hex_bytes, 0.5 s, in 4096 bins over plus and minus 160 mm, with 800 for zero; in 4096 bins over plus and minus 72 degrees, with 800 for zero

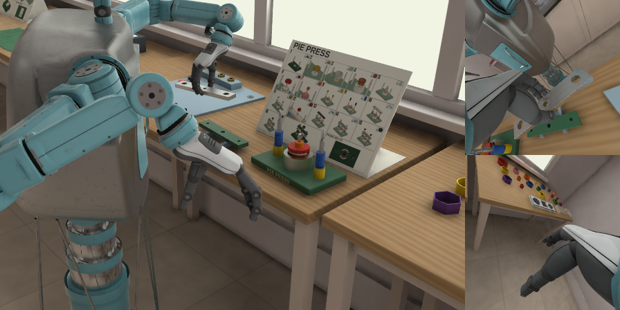R -17 488 795, 0 100 0, 99 0 -14, 96, tips 15 -12 123, 21 106 124, 4 106 125. L -76 566 1593, -1 100 -1, 59 1 81, 33, tips 16 -22 125, 24 -70 126, 7 -70 125. Base. Camera 710, 1 44 90, 100 -1 0

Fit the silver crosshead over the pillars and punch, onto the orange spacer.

80080080080080080000080080080080080080080080080059979770E8047F15A8CF5800800800800800800800800800800800800
